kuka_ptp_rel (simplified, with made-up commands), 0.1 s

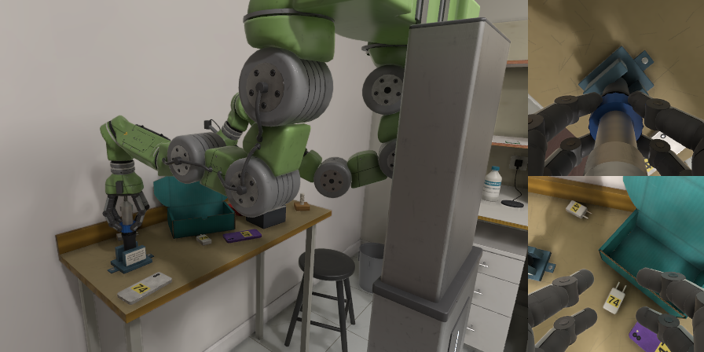R joints -24 -16 71 78 36 -121 138, 553 -14 242, 56 15 -82, 26 -97 0, 34, tips 18 -25 147, 18 25 146, -18 25 146, -18 -25 146. L joints 3 15 70 15 43 -124 89, 605 227 123, 0 0 -100, -66 -75 0, 19, tips 21 17 145, 18 -19 146, -18 -18 146, -18 18 146. Torso joints 729. Base. Camera -245 622 492, 64 -73 -25, -75 -66 2

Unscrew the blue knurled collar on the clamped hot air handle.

R: PTP_REL {A1 0.00, A2 -0.13, A3 0.13, A4 -0.15, A5 -0.13, A6 0.22, A7 -0.11}
R: GRIP(35.2)
L: PTP_REL {A1 0.10, A2 0.01, A3 0.72, A4 -1.22, A5 -0.57, A6 1.02, A7 10.27}
L: GRIP(4.2)
